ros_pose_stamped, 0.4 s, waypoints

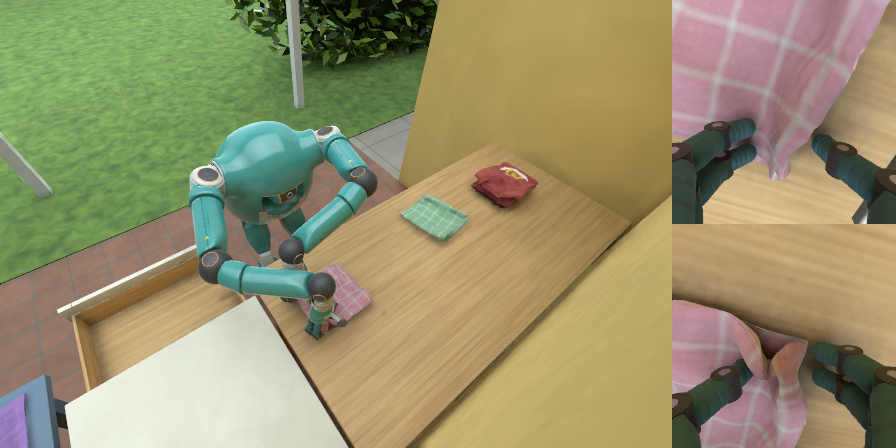R 624 -93 819, 1 0 -100, 39 -92 0, 45, tips 0 -32 145, 12 31 147, -12 31 146. L 485 -113 818, 0 0 -100, 39 -92 0, 45, tips 0 31 145, 12 -31 146, -12 -30 146. Base. Camera 972 -279 1763, -55 35 -76, 51 86 2
right_pose: {position: {x: 0.6243, y: -0.0933, z: 0.8189}, orientation: {x: -0.980, y: -0.198, z: -0.004, w: 0.002}}
right_gripper: {position: 0.0453}
right_thumb: {thumb_x: 0.0000, thumb_y: -0.0317, thumb_z: 0.1452}
right_index: {index_x: 0.0115, index_y: 0.0306, index_z: 0.1469}
right_middle: {middle_x: -0.0115, middle_y: 0.0306, middle_z: 0.1465}
left_pose: {position: {x: 0.4854, y: -0.1135, z: 0.8183}, orientation: {x: 0.980, y: 0.197, z: -0.001, w: 0.001}}
left_gripper: {position: 0.0446}
left_thumb: {thumb_x: 0.0000, thumb_y: 0.0314, thumb_z: 0.1451}
left_index: {index_x: 0.0115, index_y: -0.0306, index_z: 0.1461}
left_middle: {middle_x: -0.0115, middle_y: -0.0300, middle_z: 0.1463}
base: {forward: 0.0000, left: 0.0000, turn_left: 0.000}

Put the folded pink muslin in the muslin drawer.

right_pose: {position: {x: 0.6243, y: -0.0932, z: 0.8158}, orientation: {x: -0.980, y: -0.198, z: -0.003, w: 0.002}}
right_gripper: {position: 0.0426}
right_thumb: {thumb_x: 0.0000, thumb_y: -0.0294, thumb_z: 0.1456}
right_index: {index_x: 0.0115, index_y: 0.0280, index_z: 0.1468}
right_middle: {middle_x: -0.0115, middle_y: 0.0281, middle_z: 0.1465}
left_pose: {position: {x: 0.4854, y: -0.1135, z: 0.8170}, orientation: {x: 0.981, y: 0.194, z: -0.002, w: 0.000}}
left_gripper: {position: 0.0427}
left_thumb: {thumb_x: 0.0000, thumb_y: 0.0294, thumb_z: 0.1451}
left_index: {index_x: 0.0115, index_y: -0.0280, index_z: 0.1468}
left_middle: {middle_x: -0.0115, middle_y: -0.0280, middle_z: 0.1469}
base: {forward: -0.0001, left: 0.0000, turn_left: 0.000}
